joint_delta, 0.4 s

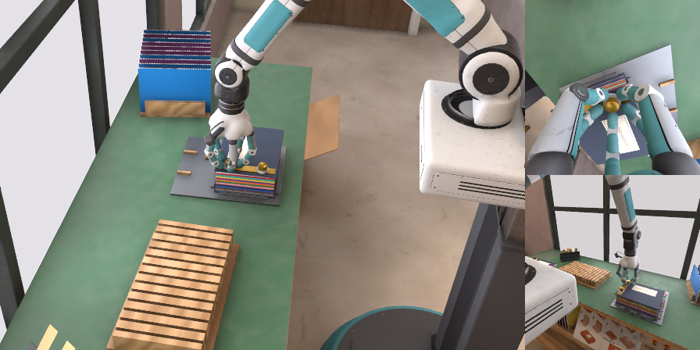R joints 3 45 103 0 32 67, 585 -22 96, 0 0 -100, 33 -94 0, 31, tips 0 -23 146, 22 -7 146, 14 19 146, -14 19 146, -23 -7 147. Torso joints 784. Base. Camera 323 1270 1076, 11 -78 -61, -98 -18 6

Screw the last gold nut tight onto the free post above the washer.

R500501500499500513491t500504501i497501500m497496500r503496500l505501500
